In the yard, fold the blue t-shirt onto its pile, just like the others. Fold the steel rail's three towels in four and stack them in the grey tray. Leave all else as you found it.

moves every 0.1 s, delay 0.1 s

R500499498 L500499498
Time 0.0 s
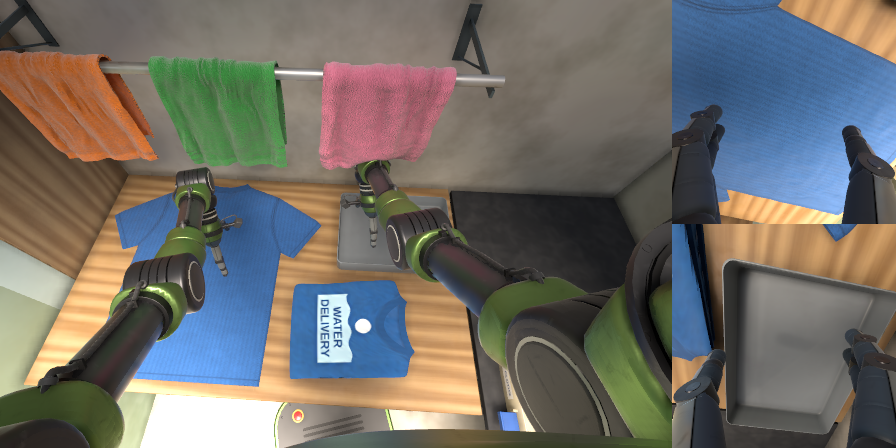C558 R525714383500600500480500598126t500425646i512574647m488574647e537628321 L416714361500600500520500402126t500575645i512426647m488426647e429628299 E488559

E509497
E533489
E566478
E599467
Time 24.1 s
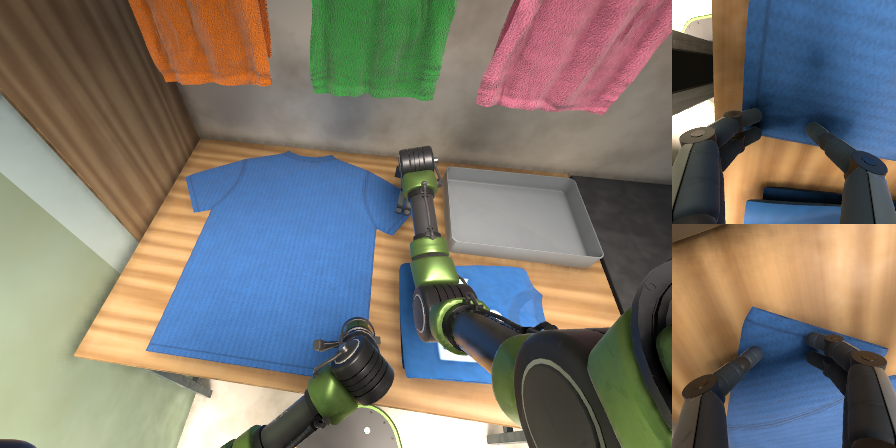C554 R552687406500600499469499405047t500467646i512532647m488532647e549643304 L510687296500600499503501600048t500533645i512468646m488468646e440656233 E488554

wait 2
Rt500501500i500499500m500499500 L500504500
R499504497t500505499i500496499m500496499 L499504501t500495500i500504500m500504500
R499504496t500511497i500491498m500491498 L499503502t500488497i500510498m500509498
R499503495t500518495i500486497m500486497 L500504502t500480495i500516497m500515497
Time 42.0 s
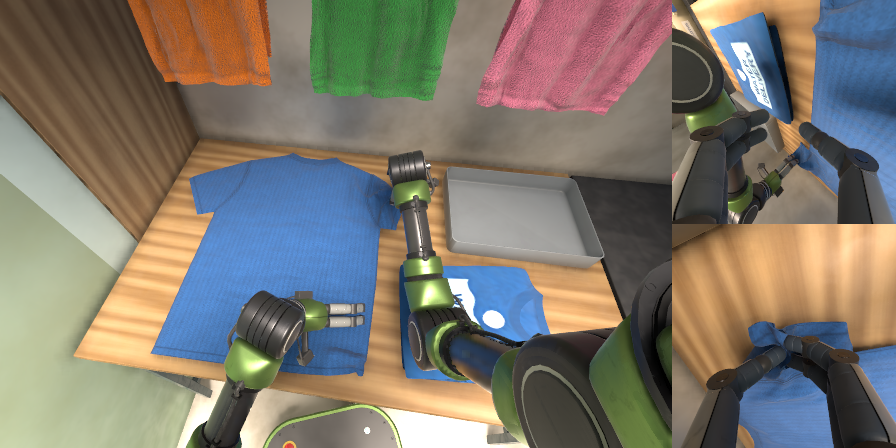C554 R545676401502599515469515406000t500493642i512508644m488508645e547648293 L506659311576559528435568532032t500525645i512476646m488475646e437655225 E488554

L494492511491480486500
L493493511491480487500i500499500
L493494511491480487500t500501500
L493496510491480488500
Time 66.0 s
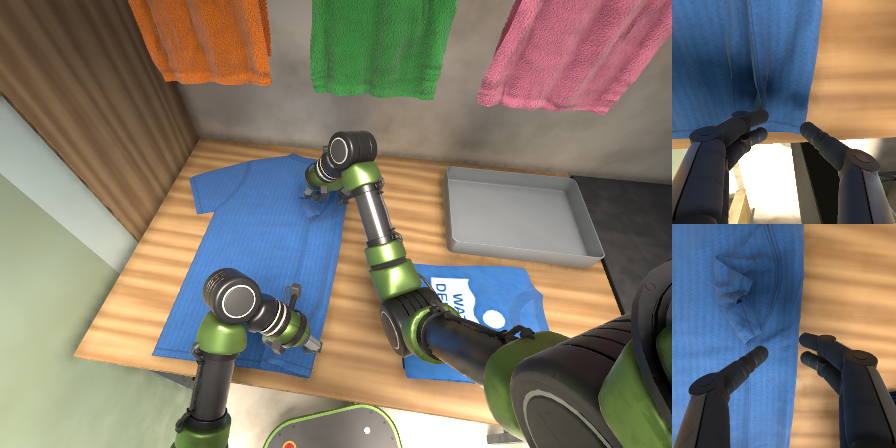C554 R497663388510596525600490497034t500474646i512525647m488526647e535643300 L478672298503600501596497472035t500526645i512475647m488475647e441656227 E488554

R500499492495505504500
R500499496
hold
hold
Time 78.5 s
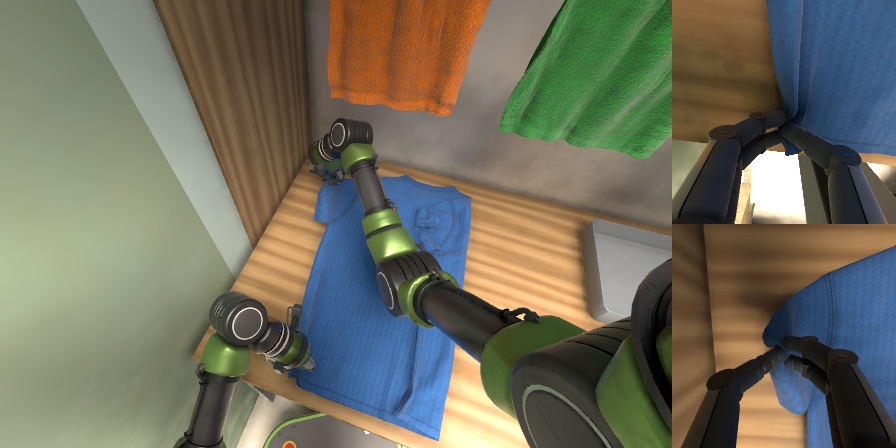C554 R496669414507596528596501473000t500494641i512507644m488506644e534634313 L476682291498600500595502470000t500506641i512493644m488493644e438655218 E488554

R528483488510504502500 L508491496
R529485488509505503500 L509491496501500503500
R530487488508505503500 L509492496
R530489488507505504500 L509492496501500503500
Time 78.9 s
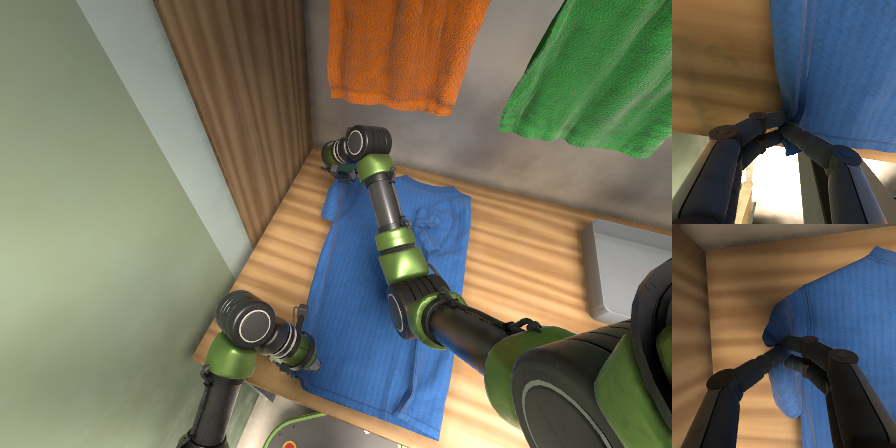C554 R505663411506592538595507469000t500494641i512507644m488506644e538641305 L479679290495600501595505470000t500506641i512493644m488493644e437655220 E488554

R531491488506505505500 L509493496
R531492487505505505500 L509493496501500503500
R532493487505505505500 L509494496
R532494487505504504500 L509495496501500502500
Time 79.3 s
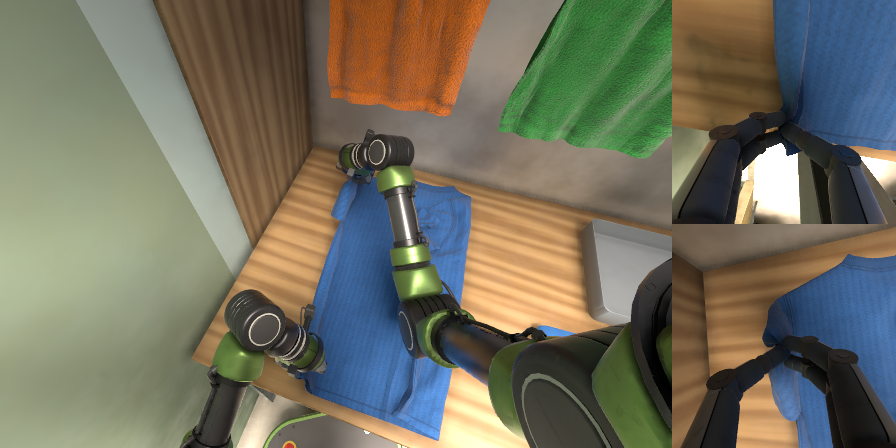C554 R515660407503590544592514464000t500494641i512507644m488506644e543646298 L481677290492600502595508470000t500506641i512493644m488493644e437655222 E488554

R532495487505504504500 L509496496501500502500
R532497487505504505500 L510497496501500503500
R532499488504505505500 L510498496501500503500
R532500488503504506500 L510499496502500504500
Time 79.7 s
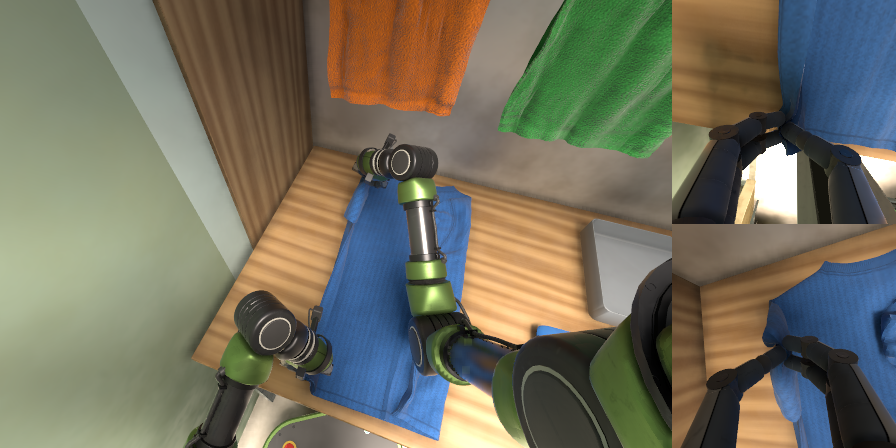C554 R525659403501587549590521461000t500494641i512507644m488506644e547649291 L484675289490599503595511470000t500506641i512493644m488493644e436655223 E488554

R532502488502504506500 L510500495502500504500
R532503487501504507500 L509500495502500504500
R531505488501504507500 L510500495502500504500
R531506488501504507500 L510500495501500504500
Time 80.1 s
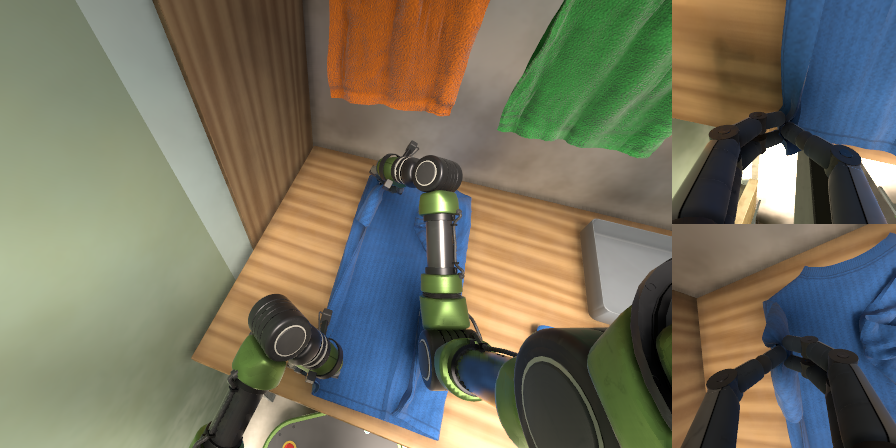C554 R535659400497586552586528458000t500494641i512507644m488506644e551651285 L487675288485599505594516471000t500506641i512493644m488493644e436655225 E488554

R531507488501504506500 L510501495501500504500
R531508488501504506500 L510501495501500504500
R531509488501504507500 L511501495502500505500
R531510488501504508500 L512502495502500505500
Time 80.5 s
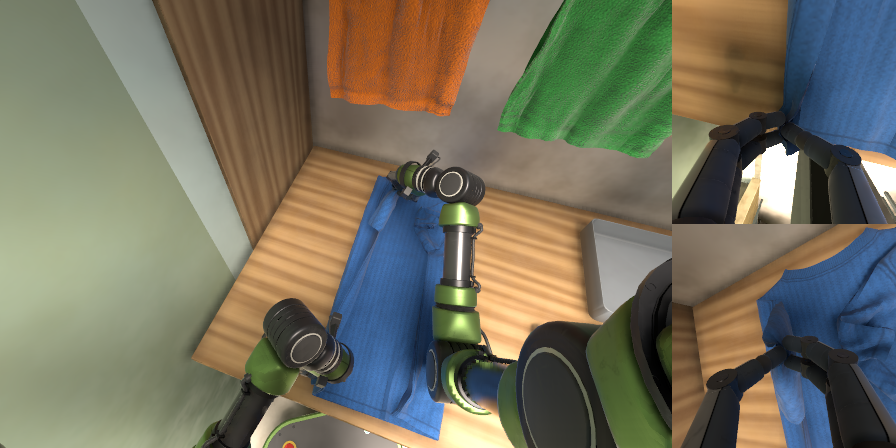C554 R545662396493585553582535455000t500494641i512507644m488506644e553653279 L490676286480598507593521471000t500506641i512493644m488493644e437656227 E488554

R530512488500504508500 L513503494502500506500
R529513489498505508500 L514504494502500506500
R528515489497505508500 L516505494502500506500
R527517490496505509500 L516507494503500506500m500512494
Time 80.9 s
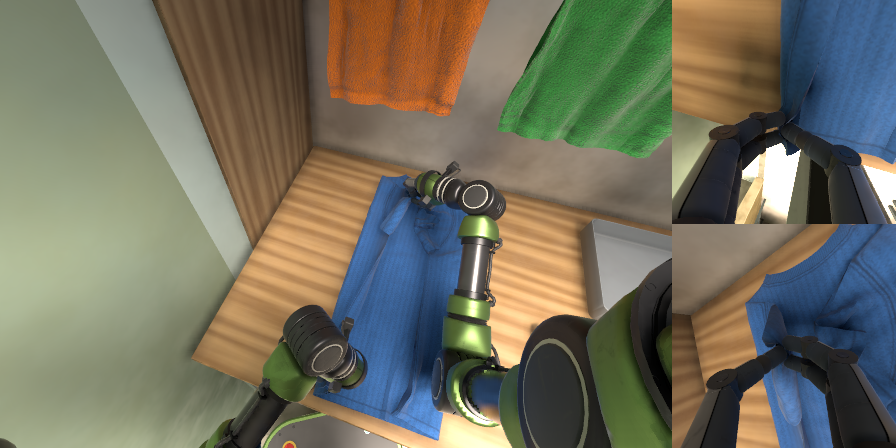C554 R555665393488584553576542451000t500494641i512507644m488506644e555654275 L494676285474596509592527471000t500506641i512493644m488493644e438656230 E488554

R526518490496505509500 L516508493503500506500
R524520491496506510500 L516509493503500507500
R523520491495505510500 L516511493503500507500
R522521491494504509500 L515512493502500507500
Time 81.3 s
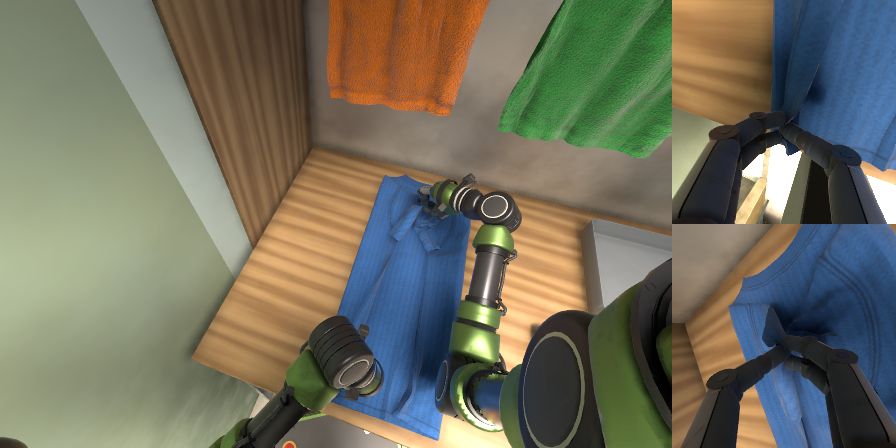C554 R563671390482584550569547445000t500494641i512507644m488506644e557654273 L499679283467594512590535473000t500506641i512493644m488493644e440656233 E488554

R517518493494503508500 L512511494502500506500
R512515495495502506500 L509510495502500505500
hold
hold
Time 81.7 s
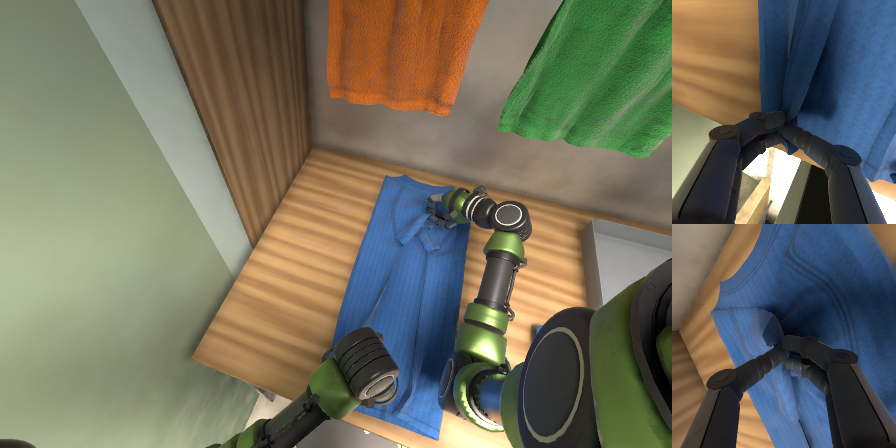C554 R569678387475585546561550439000t500494641i512507644m488506644e558654273 L503683282460591514587542474000t500506641i512493644m488493644e443656235 E488554

Lm500512495
L500500499
hold
Li500512495
hold
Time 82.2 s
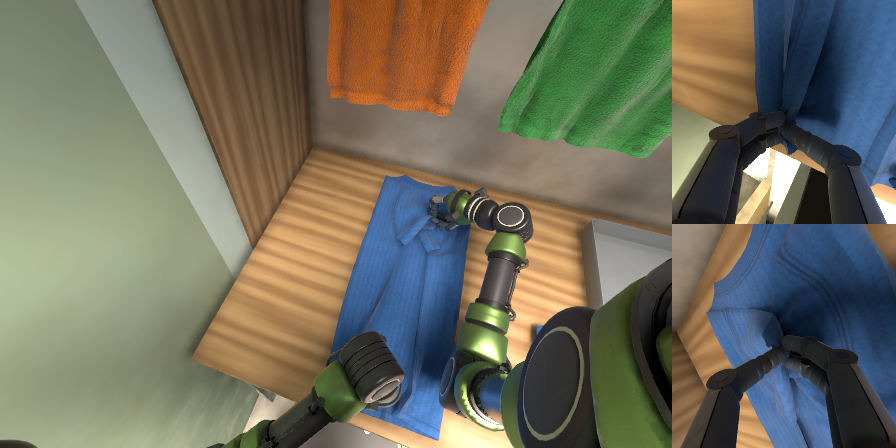C554 R570679387475586545561550438000t500494641i512507644m488506644e559654274 L504683281459590515586543474000t500506641i512493644m488493644e443656235 E488554

hold
R499499499 L498500499t500486493m500512494
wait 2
R499499499500500501500
hold
R499499499
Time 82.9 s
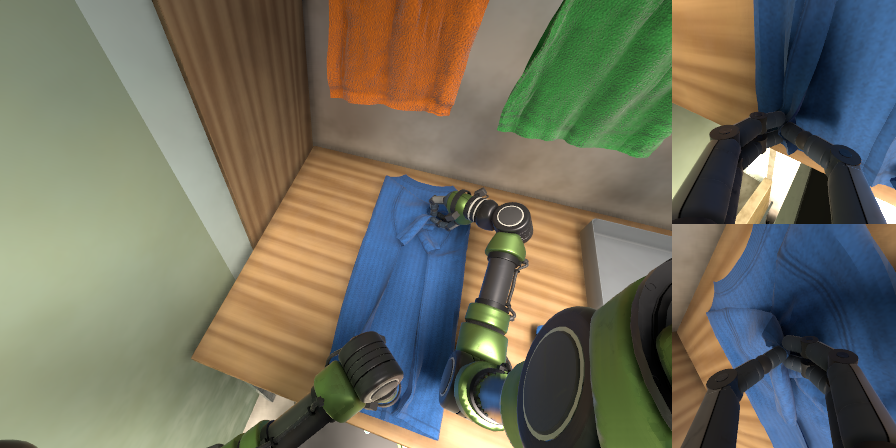C554 R570679387474586545561550438000t500494641i512507644m488506644e559654274 L504683281459590515586543474000t500506641i512493644m488493644e443656235 E488554

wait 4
Rt500512494i500489495m500491496 Lt500488494i500511495m500511495
R500499499t500502499i500498499m500500499 L500499499t500498499i500502499m500502499
Rt500488503i500511502m500512502 L500498498t500512503i500489502m500489502
R501498499t500481504i500517502m500518503 L501498498t500519504i500483502m500483502
Rt500481504i500517502m500517503 Lt500519504i500483502m500483502
